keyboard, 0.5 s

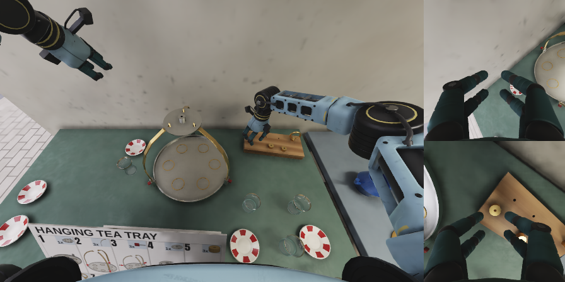R 192 559 450, 0 100 0, 87 0 50, 34, tips 19 -25 131, 19 25 131, -19 25 131, -19 -25 131. L -326 226 450, 0 77 64, 71 45 -54, 21, tips 19 18 131, 19 -18 131, -19 -18 131, -19 18 131. Base. Head 0 52. Camera 634, 0 79 61, 100 0 0

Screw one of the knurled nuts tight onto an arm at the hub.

R> d2 f18 x1
